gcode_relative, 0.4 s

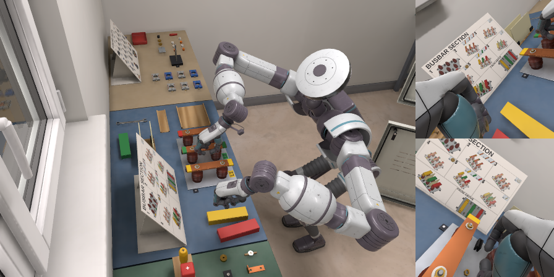R 717 67 102, 7 0 -100, 100 2 7, 7, tips 24 39 133, 26 78 136, 8 54 93. L 718 431 165, 0 0 -100, -91 42 0, 0, tips 30 -55 100, 26 -59 154, 8 -55 93. Base. Camera 988 1241 1262, -17 -73 -66, -98 21 2

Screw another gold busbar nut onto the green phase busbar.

T1 G91 G1 X-0.3 Y2.1 Z-33.7 A0.3 B-0.4 C-1.4 S6.7
